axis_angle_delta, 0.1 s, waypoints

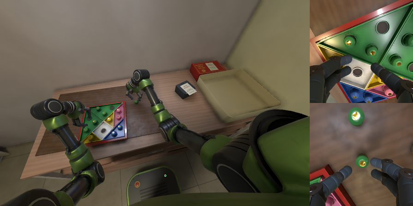R 650 -7 66, 0 0 -100, -38 -93 0, 32, tips 0 -25 145, 12 24 147, -12 24 147. L 509 297 120, 0 0 -100, 87 -50 0, 33, tips 0 25 145, 12 -25 146, -12 -25 147. Base. Camera 106 -17 714, 58 -15 -80, -25 -97 0

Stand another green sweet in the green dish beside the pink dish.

right position: 0.1 -0.2 0.0; rotation: 0.86 -0.04 0.51 0.4; gripper: 3.2; thumb: 0.0 0.1 0.0; index: 0.0 -0.1 0.0; middle: 0.0 0.0 0.0
left position: 0.0 0.0 0.0; gripper: 3.3; thumb: 0.0 0.0 0.0; index: 0.0 -0.1 0.0; middle: 0.0 0.1 0.0
base: 0.0 -0.1 0.0
